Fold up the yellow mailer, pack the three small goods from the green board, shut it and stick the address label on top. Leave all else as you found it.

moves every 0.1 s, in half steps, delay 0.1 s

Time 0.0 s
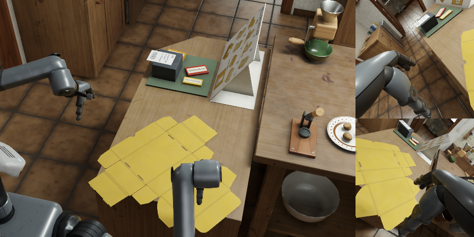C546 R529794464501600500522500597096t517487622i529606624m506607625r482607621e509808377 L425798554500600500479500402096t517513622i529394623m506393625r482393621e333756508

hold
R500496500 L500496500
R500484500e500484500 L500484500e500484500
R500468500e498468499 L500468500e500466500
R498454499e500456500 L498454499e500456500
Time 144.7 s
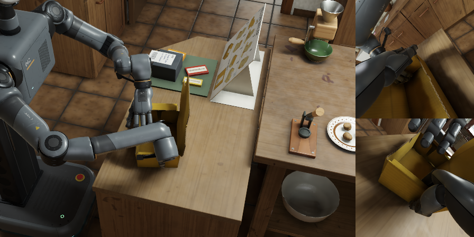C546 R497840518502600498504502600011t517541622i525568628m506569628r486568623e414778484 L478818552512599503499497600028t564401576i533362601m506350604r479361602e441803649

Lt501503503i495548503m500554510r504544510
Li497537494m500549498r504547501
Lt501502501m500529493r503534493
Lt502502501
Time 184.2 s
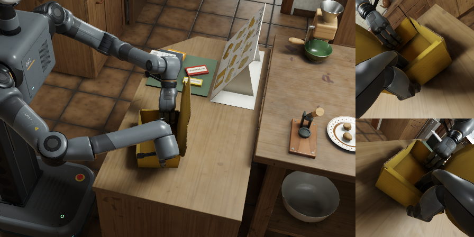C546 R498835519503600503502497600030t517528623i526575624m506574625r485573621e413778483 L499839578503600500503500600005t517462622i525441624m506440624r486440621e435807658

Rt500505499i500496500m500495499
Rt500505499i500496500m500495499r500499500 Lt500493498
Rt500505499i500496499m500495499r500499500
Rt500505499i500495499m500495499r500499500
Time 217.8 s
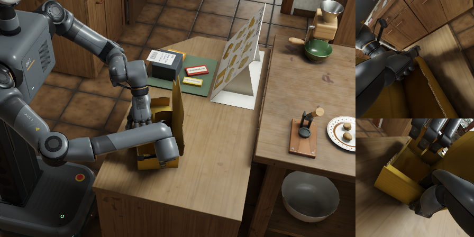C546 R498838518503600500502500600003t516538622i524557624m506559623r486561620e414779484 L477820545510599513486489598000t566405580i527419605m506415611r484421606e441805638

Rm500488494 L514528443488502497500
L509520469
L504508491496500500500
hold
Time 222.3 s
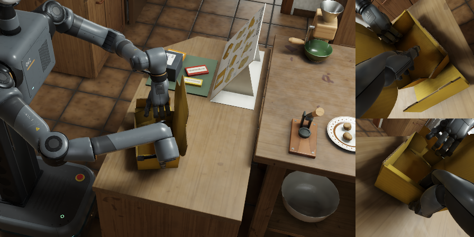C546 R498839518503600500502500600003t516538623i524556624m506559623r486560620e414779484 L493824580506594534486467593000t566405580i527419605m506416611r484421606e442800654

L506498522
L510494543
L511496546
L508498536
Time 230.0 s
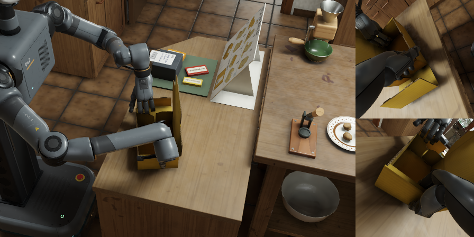C546 R497839518503600500502500600003t516538623i524557624m506559623r486560620e414779485 L478826587508595531486470594000t566405580i527419605m506416611r484421606e432806666

hold
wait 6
Lm500498502
L502516505
L504502506
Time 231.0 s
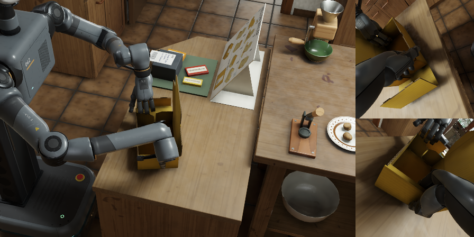C546 R497839518503600500502500600003t516538623i524557624m506559623r486560620e414779485 L477826587508595531486470594000t566405580i527419605m506416611r484421606e432806666

L504484500507502503500
L504468465499502502500
R503504499 L501458426491502501500m500501499
L498472403486502498500
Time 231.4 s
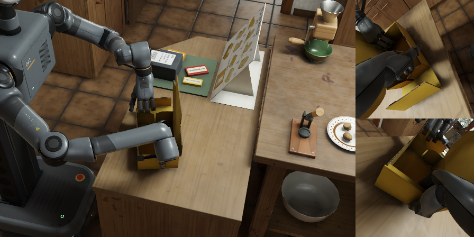C546 R498839518503600500502500600003t516538623i524557624m506559623r486560620e414779484 L478821582507595531487471595000t566405580i527419605m506414613r484421606e435804663

L499490395484502497500m500501498e518506432
L499500395484502497500m500501499e512508431
L499502395484502497500
L500502393482502497500
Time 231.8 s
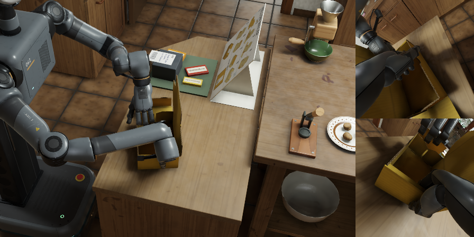C546 R498839518503600500502500600003t516538623i524557624m506559623r486560620e414779484 L478819560509598520489481598000t566405580i527419605m506415611r484421606e440805649

L501506396482502497500
L508522401482502497500
L516536411482502497500
L512536446
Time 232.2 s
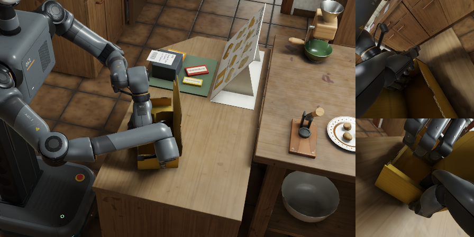C546 R498839518503600500502500600003t516538623i524557624m506559623r486560620e414779484 L479822537511599508490493599000t566405580i527419605m506415611r484421606e441804635

L505528483
L503522499
L503520503
R503506499 L503520503
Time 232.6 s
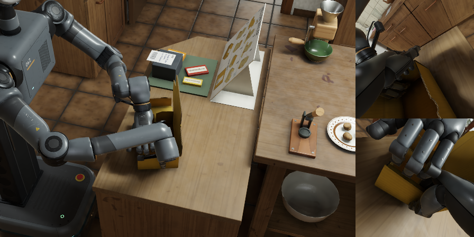C546 R498839518503600500502500600003t516538623i524557624m506559623r486560620e414779484 L480827533512599505490497599000t566405580i527419605m506415611r484421606e440806632

R503508499 L500522504
L501528507
R503510499 L502532505
R503512499 L502536505
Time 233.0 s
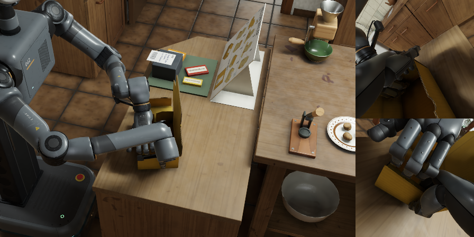C546 R498839518504600500502500600003t516538623i524557624m506559623r486560620e414779485 L480829533513599501490500600000t566405580i527419605m506414609r484421606e439807633

R503514499 L501540507m500502502
L501544507m500503503
R503516499 L502546505
L502548505m500505504
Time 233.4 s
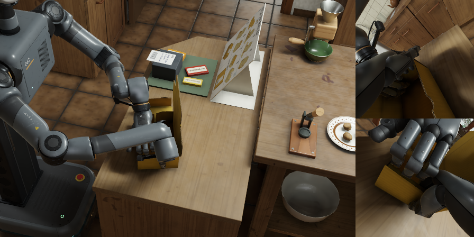C546 R498839518504600500502500600003t516538623i524557624m506558623r486560620e414780485 L480829533515599498490503599000t566405580i527419605m506413609r484421606e438808635

L502548505
L502548505m500506504
L502548505517500507500m500507504
Lm500508504
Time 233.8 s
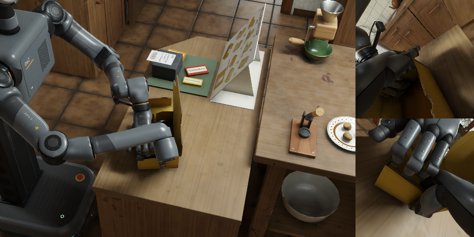C546 R498839518504600500502500600003t516538623i524557624m506558623r486560620e414780485 L480830533515599497490505599000t566405580i527419605m506412610r484421606e437809635

hold
Lm500509503
Lm500509503
Lm500510503
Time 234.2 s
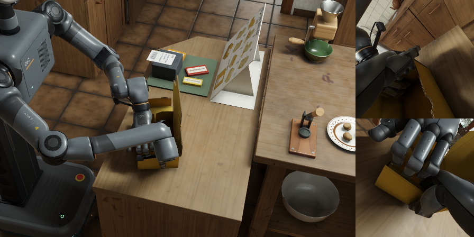C546 R498839518504600500502500600003t516538623i524557624m506559623r486560620e414780485 L480829533516599496490506599000t566405580i527419605m506413611r484421606e437809636

L503552508
L503556508m500510502
Lm500510502
Lm500511502
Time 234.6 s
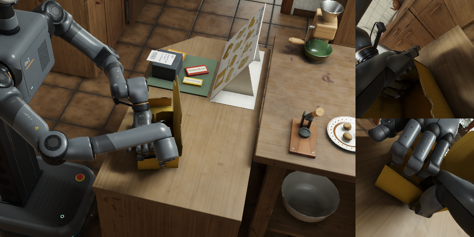C546 R498839518504600500502500600003t516538623i524557624m506559623r486560621e414780485 L480830533516599495490506599000t566405580i527419605m506414612r484421606e437810636

hold
hold
Lm500511501
Rt507528486i499484493m500491496r499495498 Lm500512501
Rt506524490i499487495m500493497r499496498
